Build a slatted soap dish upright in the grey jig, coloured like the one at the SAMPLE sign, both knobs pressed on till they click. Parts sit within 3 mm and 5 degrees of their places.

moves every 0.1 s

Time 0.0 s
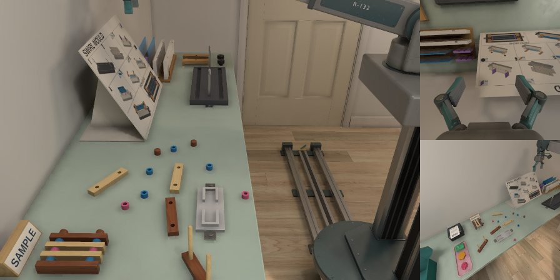C530 R433563580500600500500500400096e456512574

R500500500500500500460
R502502491500498500460
R506504477500494500460
R511508459500489500460
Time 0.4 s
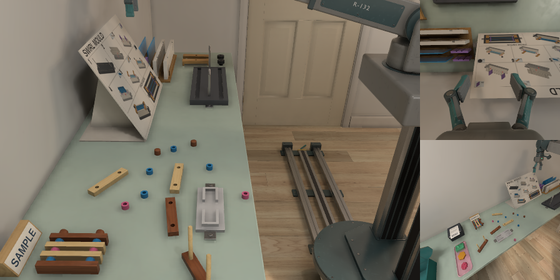C530 R434564576500600500504500400073e457513572

R515510445500485500463
R517512437500483500500
R518512434500482500500
R518513433500482500500
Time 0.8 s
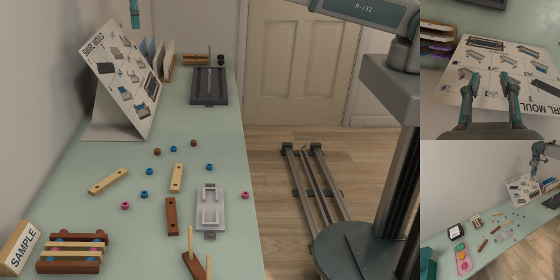C530 R440568555500600500524500403043e463516554

R518512433500481500500
R518513433500482500500
R519512433500482500500
R519512433499482500500
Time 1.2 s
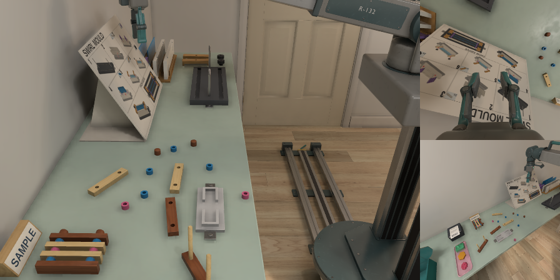C530 R447573532500600501545501411043e470520533

R518512433499482500500
R518512433499482500500
R518513433500481500500
R518513433500481500500
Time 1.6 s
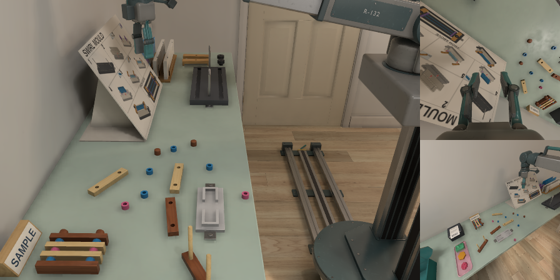C530 R453577509500600501563501423043e477524513

R518513433500482500500
R518512433499482500500
R518512433499482500500
R518512433500482500500
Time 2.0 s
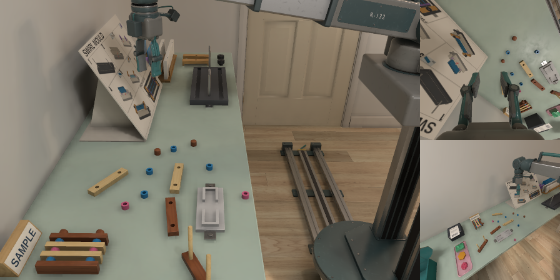C530 R460581486500600500579501438043e483528493

R518513433500482500500
R518513433500482500500
R518512433499482499500
R518512433499482499500
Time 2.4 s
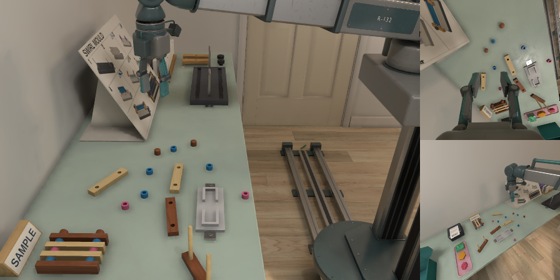C530 R466586463500600500590500456043e489532473

R518512433500482500500
R519513433500481500500
R519512433500481500500
R518512433499482500500
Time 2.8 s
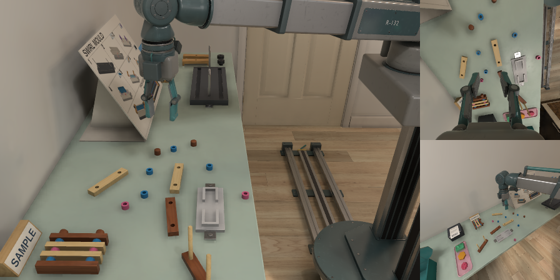C530 R473590440500600501597500478043e494536452

R518513433499482500500
R518513433499482500500
R518513433500482500500
R518512433500482500500
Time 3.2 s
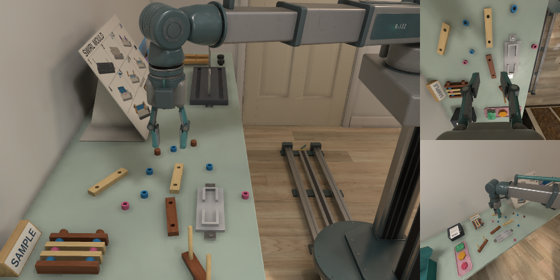C530 R479594417500600501600500499043e500539432

R518512433500482500500
R518512434499482500500
R518513434499482500500
R518513433499482500500
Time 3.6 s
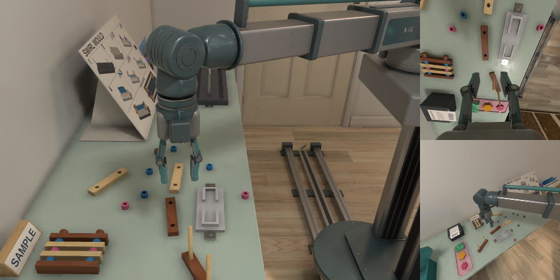C530 R486599394500600500598500520043e505543412

R519512433500481500500
R518514434500482500500
R518518436500482500500
R514524448500486499500
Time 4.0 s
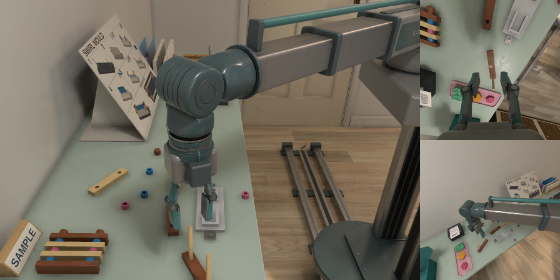C530 R492604371499600500591500541043e510547391

R509528465500491499500
R504524483499495500500
R502515494
hold
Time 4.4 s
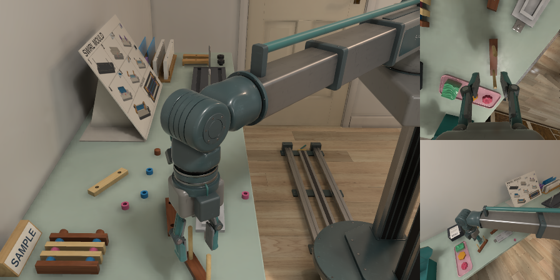C530 R494611365500600500588500547043e511555383

hold
hold
R500499501
R501493508500501500500
R502488514
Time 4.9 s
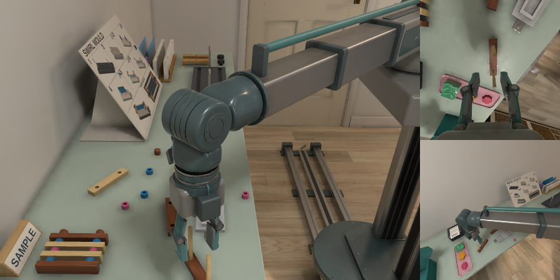C530 R494611365500600500588500547043e512554383

R502489513
hold
hold
hold
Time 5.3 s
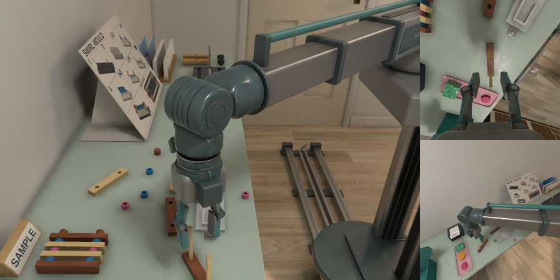C530 R495608368500600500589501546043e512552386

R500512500
R500526501
R500540500
R500545500
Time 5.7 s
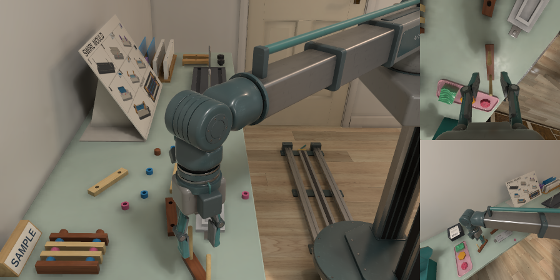C530 R495615369500600500589500546043e512558386

R500542500500501500500
R500534500
R500527500
R500521500500500500500
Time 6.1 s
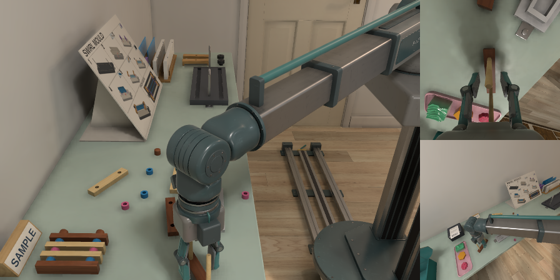C530 R495628369500600500589500545043e512570386

R500514500
hold
hold
R500500500500500500460
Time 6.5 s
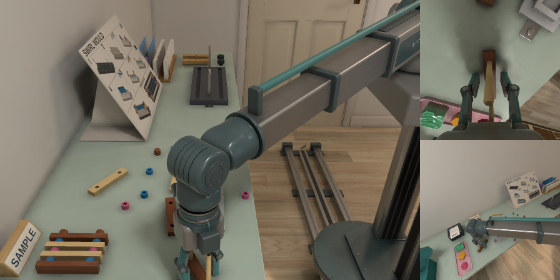C530 R495632369500600500589500545043e512573386

R500500500500500500460
R500500500500500500460
R500500500500500500463
hold
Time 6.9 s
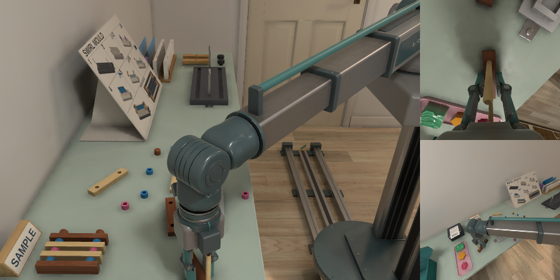C530 R495631369500600500589500545022e512573386

hold
R500499501
R500490508500502500500
R501481519500505500500
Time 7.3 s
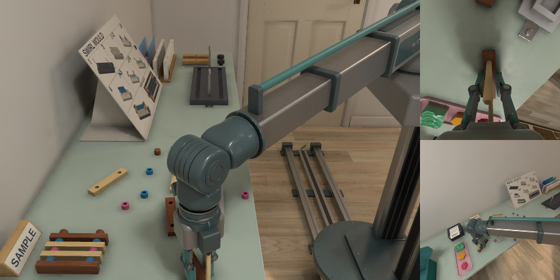C530 R495631369500600500589500545021e512572387

R504478538500511500500
R507482554500516500500
R508488565500519500500
R508491569500519500500
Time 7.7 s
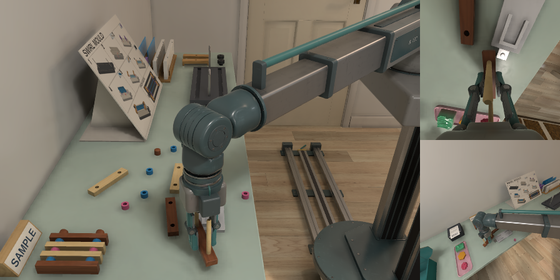C530 R496624385500600500595500530021e515566402

R508495570500519500500
R507498568500519500500
R506503556501517500500
R505507541501514500500
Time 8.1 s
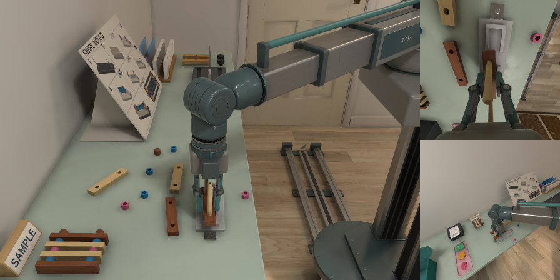C530 R498623408500600499600500508021e518565424

R502507523501509500500
R501504510
hold
hold
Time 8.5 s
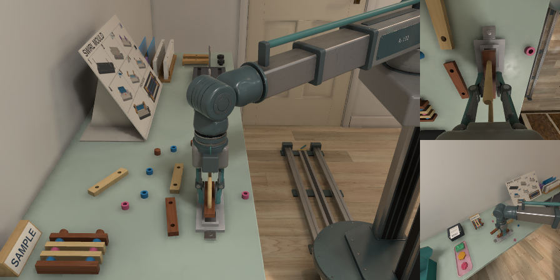C530 R499625414500600500600500500021e519567429

hold
R500504500
R500509501
R500511501
R500511500
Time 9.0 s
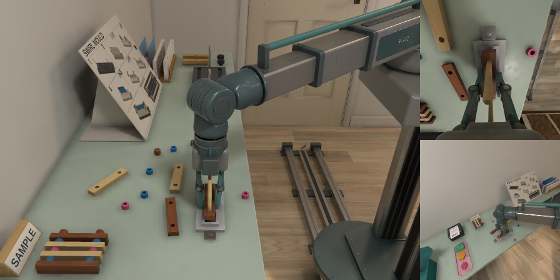C530 R499627414500600500600500500021e519569429

R500510500
R500511500
R500512500
hold
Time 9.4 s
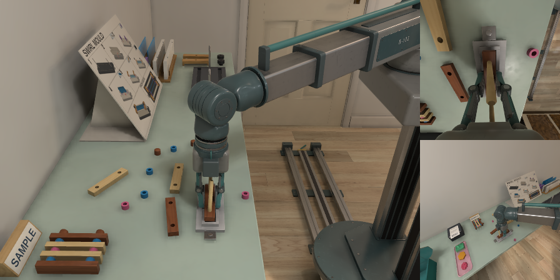C530 R499628414499600500600501500022e519569429

hold
hold
hold
R500505500
R500501500
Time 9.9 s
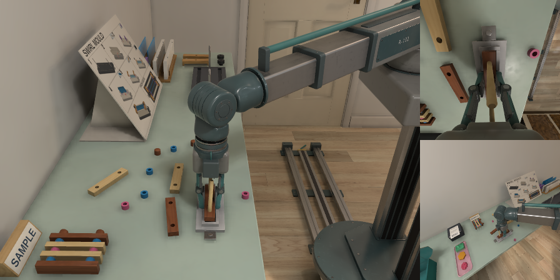C530 R499628414499600500600501500021e519570429

R501499499
R501496499
hold
hold
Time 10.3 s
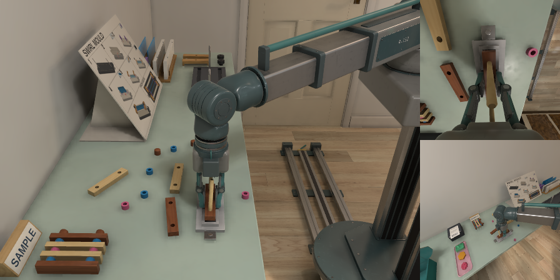C530 R499627414500600500600500500021e519569429

hold
hold
R500502500
R501504499
R500507499
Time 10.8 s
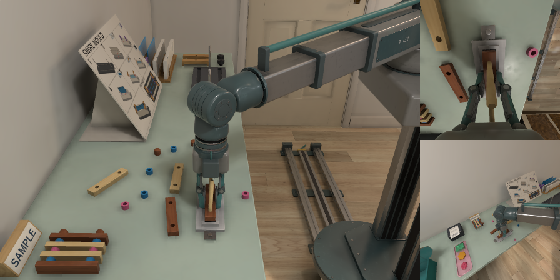C530 R499628414500600500600500500021e519569429

R500507500
R500505500
R500503500
hold
hold
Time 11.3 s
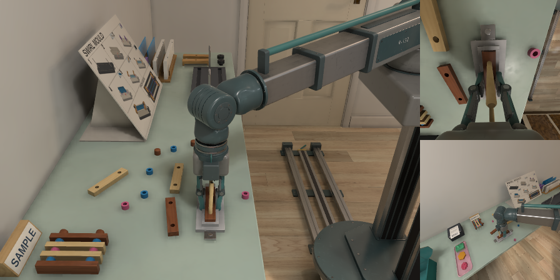C530 R499629414500600500600500500021e519571429

R500502500500500500516
hold
hold
hold
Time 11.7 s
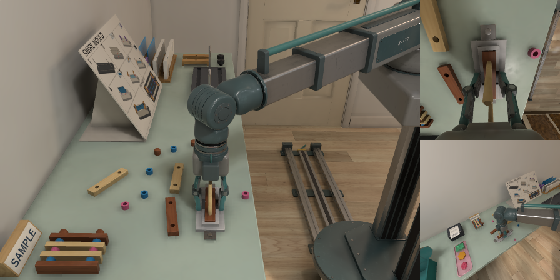C530 R499630414500600500600500500037e519571429

hold
hold
R500493500
R500480500500501500500
R500462500500502500500
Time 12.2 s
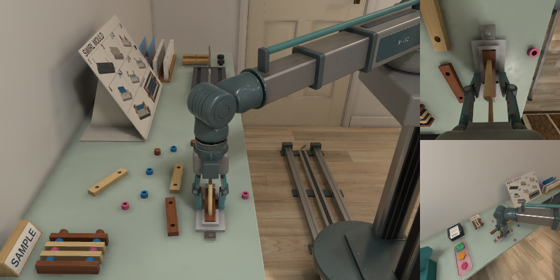C530 R499627414500600500600500500037e519569429

R501446500500504500500
R497443507500505500500
R492449521500506500500
R485464538500506500500
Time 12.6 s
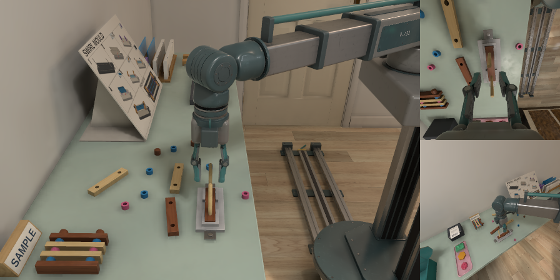C530 R498609416500600500600500495037e519553431

R480480552500506500500
R476493560500505500500
R475499563500505500500
R474502564500505500500
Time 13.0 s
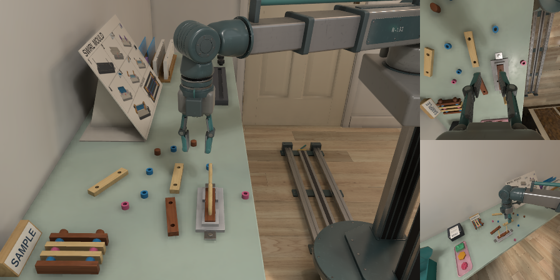C530 R491604435500600500599500488037e512549448

R475506564500506500500
R476514562500506500500
R477525558501506500500
R478534554501505500500
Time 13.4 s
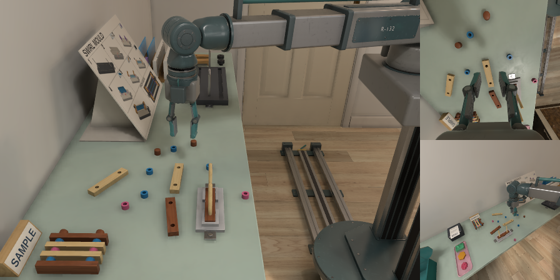C530 R482608456500600499598500481037e505552466

R479541550501505500500
R482540544500505500500
R486535535500504500500
R491524524500503501500
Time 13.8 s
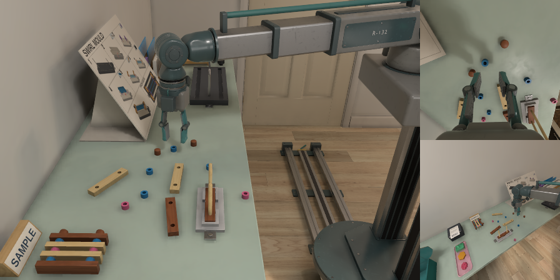C530 R475622472500600499597500476037e499564479

R495513513
hold
hold
hold
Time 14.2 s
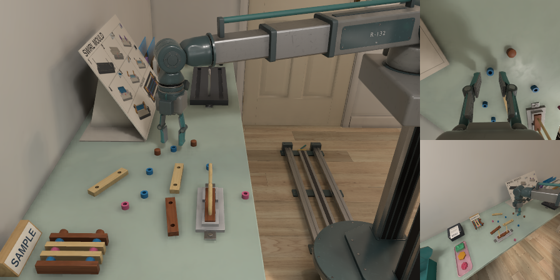C530 R474625475499600500597500474037e498567482

R500507499
R500513499
R500517499
R500516500
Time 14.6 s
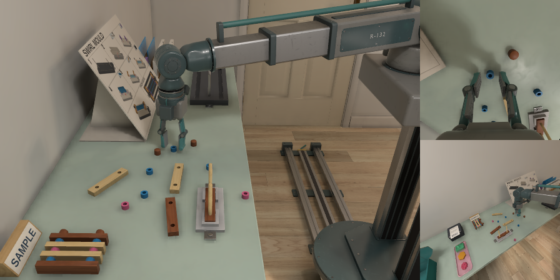C530 R474629475500600500597500474037e498570482

R500510500
R500505500
hold
R501501500500500500463
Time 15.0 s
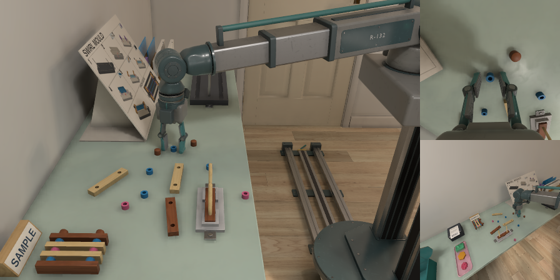C530 R474631475499600500597500474037e498572482

hold
R500500500
hold
hold
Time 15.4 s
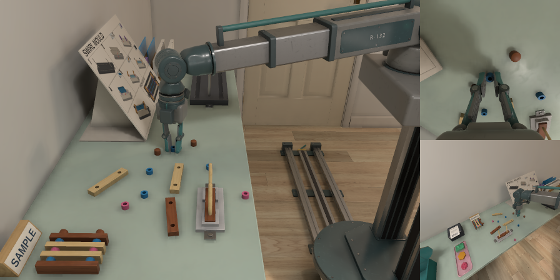C530 R474631475499600500597500474016e498572482

hold
R501498500
R502486497
R504472492
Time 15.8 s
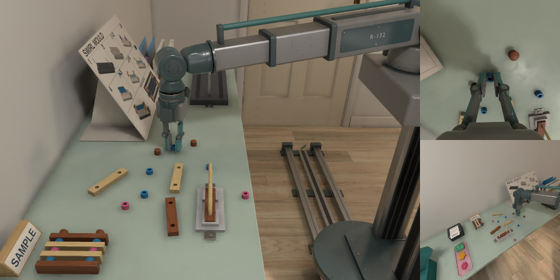C530 R474629475500600500597500474015e498571482

R509459481
R514453470
R518451461
R520452457500500499500
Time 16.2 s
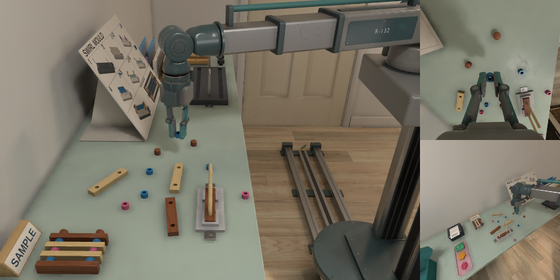C530 R479613464499600500597501474015e502558474

R523458453
R525466448
R527479443
R528489440
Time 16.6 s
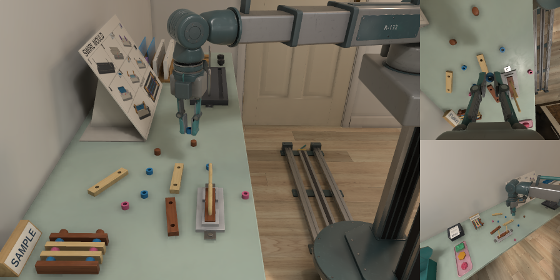C530 R488602446500600500597500474015e509547460

R528496439
R528499440
R524500449
R519500460
